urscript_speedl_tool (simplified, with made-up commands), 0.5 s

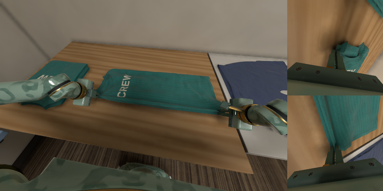R 369 423 205, 6 87 48, 14 -49 86, 4. L -250 422 304, 8 87 48, 13 -48 87, 4. Base. Head 9 54. Camera 447, 0 81 58, 100 0 0

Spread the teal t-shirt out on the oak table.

right: speedl(in_tool([0.000, 0.002, -0.010, 0.02, -0.01, -0.01]), a=5)
right: rq_move(192)
left: speedl(in_tool([0.002, 0.001, -0.012, 0.01, 0.00, 0.00]), a=5)
left: rq_move(195)
set_base([0.000, 0.000, 0.000])
set_head([0.00, 0.00])
